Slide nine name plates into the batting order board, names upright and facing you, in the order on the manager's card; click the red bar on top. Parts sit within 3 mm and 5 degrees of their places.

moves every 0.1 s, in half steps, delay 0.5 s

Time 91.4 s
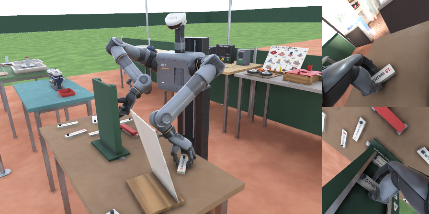C520 R436606530419499441498600500028t516524623i525567624m506567625r487542557e432540620 L519650483500600500402500520027t517475623i526431625m506431624r487460564e556556530

R500504500502500500500t500498500i500501500r500499500
R500500500t500498500i500502500m500502500 Lr500499499
Rt500498500i500503500m500503500
Rm500503500 L500500500
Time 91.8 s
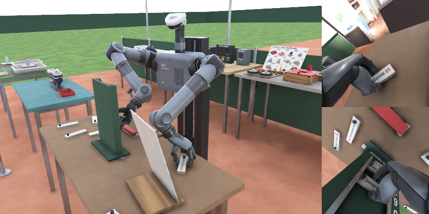C520 R436617530419499441498600500028t516524624i525568625m506568625r486543557e432548617 L519649483500600500402500520027t517475623i525431625m506431624r487460560e556556530

Rt500499500m500503500 Lt502488497r500499499
hold
Rm500502500
R500502500 L500496500498500502500
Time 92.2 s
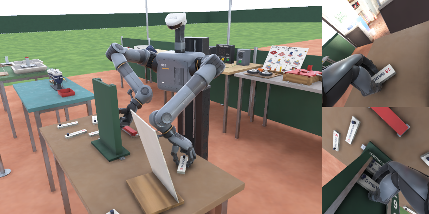C520 R436618530419499441499600501032t516521624i526570625m506569625r487542557e432548616 L519649483500600500402500520027t517475623i525431625m506431624r487459558e556556530

R503506504 L498480502497498507500
R507510507 L497458505496494513500
R510512509 L491436508493490521500
R512512508 L484422515490486526500e549450512
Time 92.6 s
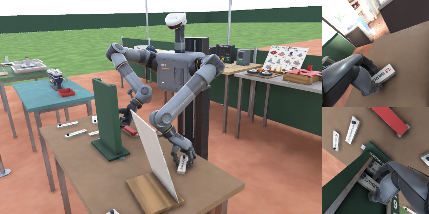C520 R436618530419499441499600501035t516520624i526572624m506571625r487542557e432548616 L519649483500600500402500520027t517475623i526431625m506431624r487458557e556557530

R516508511 L475420522491484530500
R516504513t500497500i500503500m500504500r500500502 L468422528491484532500
R514500514498496498500t501496500i500505500m500505500r500499505 L463426533491484532500
R511498516495492497500m500504500r500499505 L457428536491484532500
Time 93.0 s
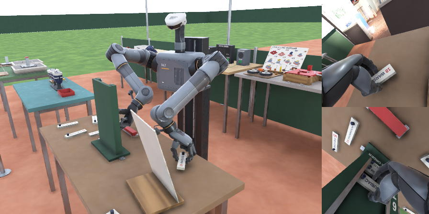C520 R437619531419499441499600501036t516520624i526572624m506572625r487542557e432549616 L518643484493600497402493517027t517475623i526431625m506431624r487458557e560553530

R505498517493488495500r500499506 L452430538491484532500
R501500518491484493500r500499505 L448430543491484534500
R495502521488480490500e465488542 L447432545491484534500
R494502527487476486500r500500502 L445432546493484534500
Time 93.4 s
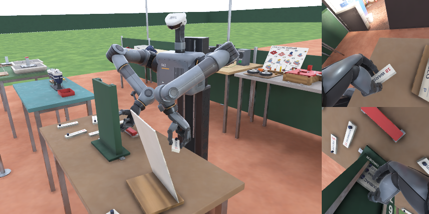C520 R440621533420499441499600500039t516519624i526573624m506575625r487542558e433550615 L511626489470595487405471507027t517475623i526431625m506431624r487458557e572543533

R493502532487474484500r500500501 L441432548493486534500e508480513
R489506534487472482500r500500501 L440434551493486532500e504476513
R486508537488470480500 L436432551493486534500
R484506537488470480500 L436434551493488534500
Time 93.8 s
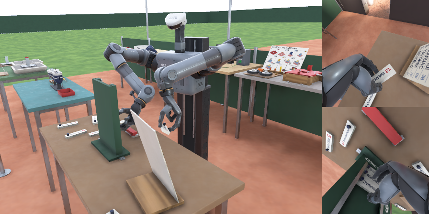C520 R441621537426499432503600494045t517516624i526576624m506577625r487540565e428548620 L500610497450583476415448499027t517475623i526431625m506431624r487458557e580539537

R482506537490472479500 L435436549493488532500
R478508538492472477500 L433436548495488531500
R472508539494472477500 L433438548495488531500
R470508539496472474500 L429438548493490534500e469472511
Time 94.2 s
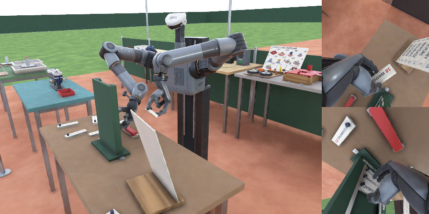C520 R440622543442500419519597486045t517516624i526576624m506577625r487540566e418548634 L486595508434567465431428493027t517475623i526431625m506431624r487458557e582534540

R466506538498474474500 L427440549493490534500e464470512
R462508539502474475500 L426442545493490534500e458472513
R456510540506474475500 L423446537493492534500e452474514
R452510538510474474500 L420454532491492534500
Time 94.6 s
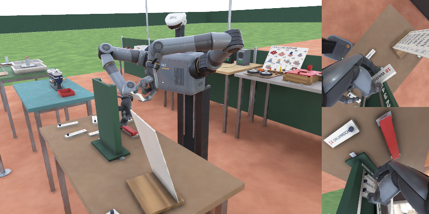C520 R436623551460502408538592486045t517516624i526576624m506578625r487540567e409552657 L471580518424547455451413492027t517475623i526431625m506431624r487458557e579530541

R447508537514476475500 L426470520493492530500
R445504534517476479500 L440484506494494523500
R444504528521476482500 L458498493495496519500t500488498i499508498r500499499
R443504524524478488500 L476506490496498513500
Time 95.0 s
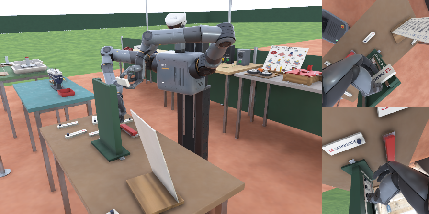C520 R429625559481508402556583496045t517516624i526576624m506578625r487540567e407558680 L454566528419524447475403494027t517475623i526431625m506431624r487458557e571524544

R444504519527478493500 L491506493
R446502517530478497500
R447502513531480501500 L500500500
R450500506531480505500
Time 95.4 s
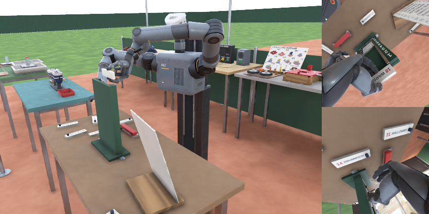C520 R418628568502522402568571517045t517516624i526576624m506578625r487540567e409561689 L439559531419504442496400499027t517475623i526431625m506431624r487458557e559520546

R454502502530478509500
R457500497529478513500
R459500495527478514500
R463500494525478516500
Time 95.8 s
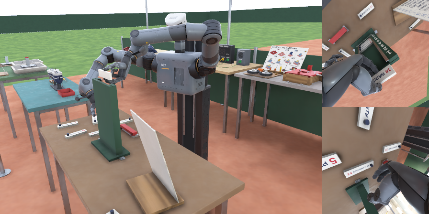C520 R407629573519541411567561542045t517516624i526576624m506578625r487540567e408560683 L437560530419500441500400500027t516475624i525432625m506431624r486457556e556520546

R466502493523476518500
R468500491523476518500
R470500489521476519500 Lt502488497
R472500489519474519500
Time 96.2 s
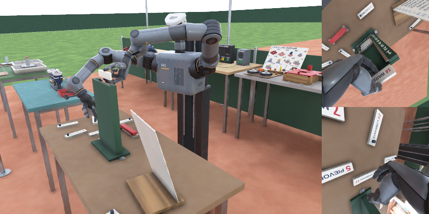C520 R397630575529561426554554565045t517516624i526576624m506578625r487540567e406559670 L437560530419500441500400500027t516475624i525432625m506431624r486457556e556520546

R474502488519474519500
R476502488517474519500
R478504489517472519500
R478504489515472520500
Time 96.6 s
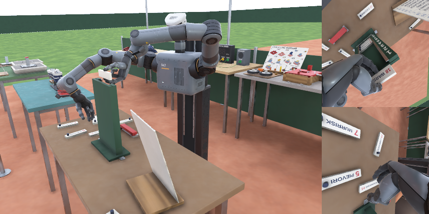C520 R390632574532576444534546582045t517516624i526576624m506578625r487540567e408559655 L437560530419500441500400500027t516475624i525432625m506431624r486457556e556520546

R480504487513472520500
R482506489513472518500
R484506490513472518500
R484508490513470518500
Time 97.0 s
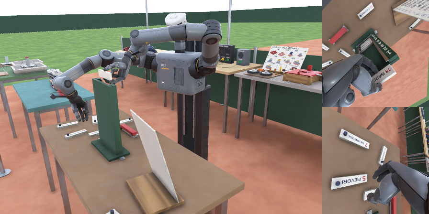C520 R384633573530587462510537592045t517516624i526576624m506578625r487540567e411560642 L437560530419500441500400500027t517475624i525432625m506431624r486457556e556520546

R486508490511470518500
R488508492511470518500
R489510494509470517500
R493512493509472515500
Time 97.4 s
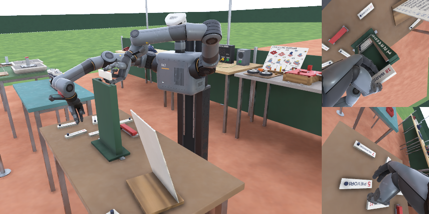C520 R379635571524595478485526595045t517516624i526576624m506578625r487540567e416561632 L437560530419500441500400500027t517475624i525432625m506431624r486457556e556520546

R495510495506476513500
R497510496506480511500
R498510498506482509500
R500508498503484508500
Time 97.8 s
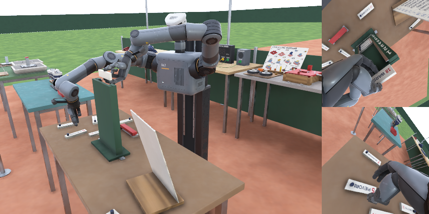C520 R376637570514599491460514591045t517516624i526576624m506578625r487540567e420561627 L437560530419500441500400500027t517475624i525432625m506431624r486457556e556520546

R500506498503488506500
R500504500503490506500
R500506500501492504500
R500504500500494502500
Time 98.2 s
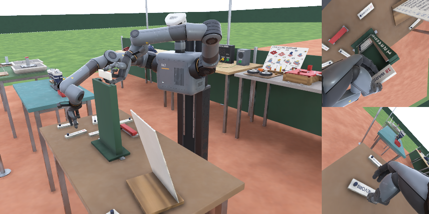C520 R374639569506600497444505582045t517516624i526576624m506578625r487540567e421559625 L437560530419500441500400500027t517475624i525432625m506431624r486457556e556520546

hold
R500500500
hold
hold
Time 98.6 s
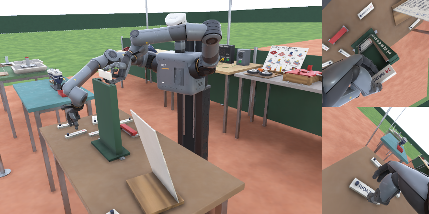C520 R374641569501600500436501577045t517516624i526576624m506578625r487540567e421558625 L437560530419500441500400500027t517475624i525432625m506431624r486457556e556520546

hold
hold
Lt503488497
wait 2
R506522497498498500500 L495506497
R509542492 L493512493500502502500
R505544495 L493516495
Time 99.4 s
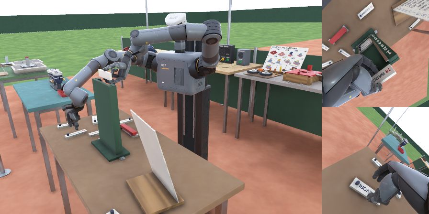C520 R374641569501600500434500575045t517516624i526576624m506578625r487540567e421558625 L437560530419500441500400500027t517475624i525432625m506431624r486457556e556520546

R502530498t500503500i500498501m500497500 L497518496
R502520500t500506500i500496501m500494500 L502520502
R500510500i500495500 L503526504
R498506500t500505500i499493500m500494500 L498534500t500486497i500506498m500504499e492500499
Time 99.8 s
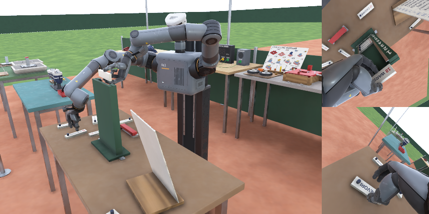C520 R375645568501600499434501575045t517516624i526576624m506578625r487540567e421558625 L436561530419500441500400500027t518475623i525432625m506432624r486457556e556520546

Rt500505500i499493500m500494500 L498544500
Rt500505500i499494500m500494500 L500564502
Rt500502500i499493500m500494500 L502584502
R500502502t500504499i500497499m500498499 L502596500e470524491
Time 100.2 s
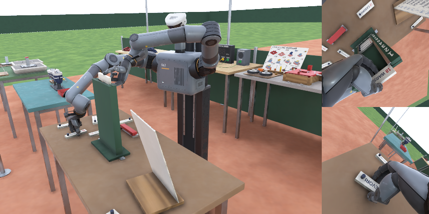C520 R376651567500600499434501575038t517519624i526574625m506574625r487540567e422563623 L436565529419499442501400500027t518476623i525432624m506432624r486457556e555522545

Rt501510498i500495498m500497498r500500498 L500602502e466528491
Rt501516496i500494497m500496497r500500497 L501598504e464534490
Rm500495498 L502590502e467536487
Ri499493498m500494498r500500497 L502570502e474530490
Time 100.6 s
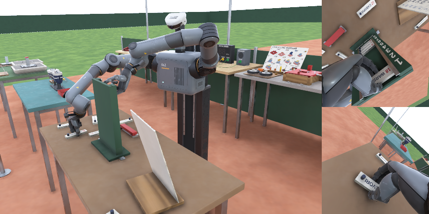C520 R375651567500600499434501575029t517522624i525568625m506568625r487540567e422564623 L435577529419499442501400500027t517475623i525432624m506432624r486457556e552523545

Rt502514497r500500497 L503546504t501491498i500505499m500504499
L503528504t500497500i500502500m500501500
Rr500500497 L500516502t500501500i500499500m500499500
L500506502t500501500i500499500
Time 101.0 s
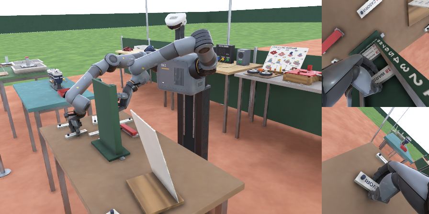C520 R375651567501600499434501575028t516523624i525567624m506567624r487540564e422564623 L435599529419499442501400500027t517475623i525432624m506431624r486457556e545530542

R500500500 L500500502t500501500i500498500m500498500
Rr500501498 Lt500501500i500498500m500498500
hold
hold
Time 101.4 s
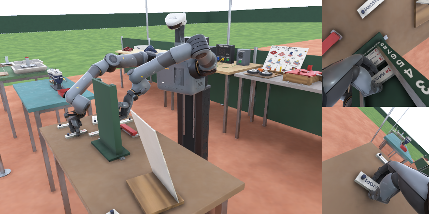C520 R375651567501600499434501575028t516524623i525567624m506567624r487540561e422564623 L435609529419499442501400500029t517477624i525431624m506431624r486457556e541535540

Rr500501499
R500496502 L502500500
R504482501498500500500 L505506503
R509468503496502499500r500501499 L509510507
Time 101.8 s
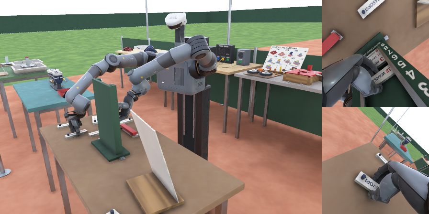C520 R375651568501600499434501575028t516524623i525567624m506567624r487541559e422564623 L435609529419499442501400500033t517478624i526429625m506429625r486457556e540536540

R515458506489510496500 L512510508
R522448509483516495500 L513510508
R528440510478520491500 L514508512
R535434512474522490500 L519504515502500498500t500504500i500497500m500497500r500501502
R540432511472522490500 L525498516505500493500t500506500i500495500m500495500r500501505e513484504
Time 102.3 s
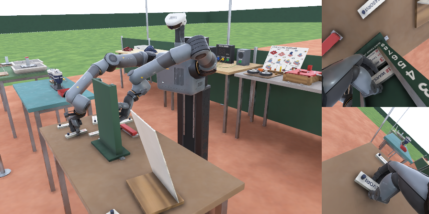C520 R376650568501600499434501575028t516524623i525567624m506567624r487542557e422562624 L436610529419499442501400500033t517478624i526428625m506428625r486457556e541536540

R544430509472522490500 L535490516506500489500t500505500r500501505e521474507
R544430507472520492500 L549488512511498482500r500501505e537472504
R545430505472520492500 L560490508516498475500r500501505e549472504
R547430504470520493500 L565494499519500470500r500501505e555476503
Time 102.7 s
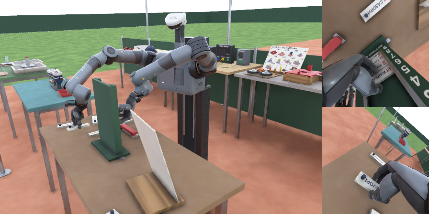C520 R380639569504599486442513581028t516524623i525567624m506567624r486543557e418552632 L438612531419499442501400500033t517478624i526428624m506428625r486457556e541537539

R547432502471520495500 L561496492519500468500e554488497
R547434500471520497500 L557500486519500468500
R548436496471520497500 L554504483519500468500r500500501
R548438496471518497500 L551506477519500470500
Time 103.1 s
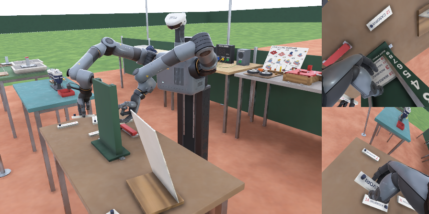C520 R389623570506593465457534584027t516524623i525567624m506567624r486543557e415541647 L446611535419510441492400495043t516483624i526424625m506423625r487459561e547532540

R550438494471518499500 L546508474521500470500
R549438492472520501500 L544510474521500468500
R549440488470520501500 L540512473519500468500
R548444486470520501500 L536514472519500470500
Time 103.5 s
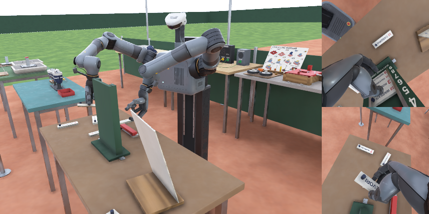C520 R400607570502583444472555579027t516524623i525567624m506567624r486543557e415534661 L460611534425536444470407480044t516484624i526423625m506423625r487460566e559529540

R548444482472520503500 L532516472521502470500
R547448480472522503500 L530518473521502470500
R547450478472522505500e519472495 L528520473519500470500
R546452474474522504500 L524524474519500470500
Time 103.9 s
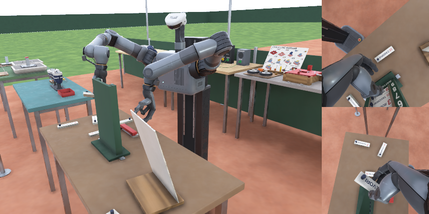C520 R411593568493568427483572568027t516524623i525567624m506567624r486543557e416531671 L471614529436561453449421466044t516484624i526423625m506423625r487460567e565533538

R544454472475524506500 L520528474521500470500
R541458469475526506500 L516532475521500470500
R541460465475526506500 L514538475519500470500
R536464463477526506500 L511544478519500470500
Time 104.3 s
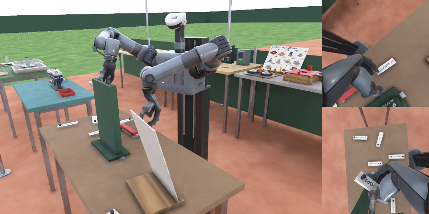C520 R421580565480550416492585552027t516524623i525567624m506567624r486543557e418527675 L479618524452581465433441455044t516484624i526423625m506423625r487460567e564537535

R534468462477528506500 L507548483520500472500
R532470458479528506500 L504552487518500477500
R529476455481528505500e552468435 L503548491515500481500
R524480449481530505500 L501540496510500486500
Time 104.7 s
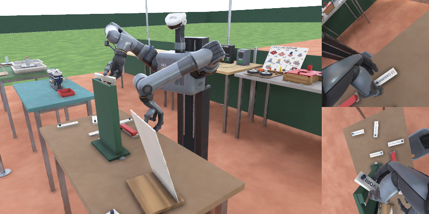C520 R430569559462531413497594535027t516524623i525567624m506567624r486543557e424520670 L485624519473594480422466448044t516484624i526423625m506423625r487460567e555543534

R516486449480532503500 L500526498505500491500
R508494450482530501500 L500512500
R500500451484526501500
R493506457488520502500 L500500500
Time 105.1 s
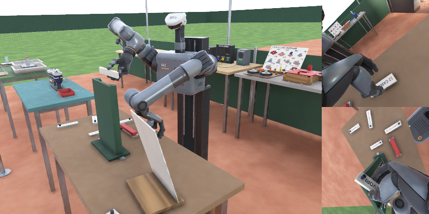C520 R438562550444515419499598519027t516524623i525567624m506567624r486543557e431513658 L487634515493600495417491444044t516484624i526423625m506423625r487460567e542554533

R488508465494512501500
R484510476
R484508487
R491504495
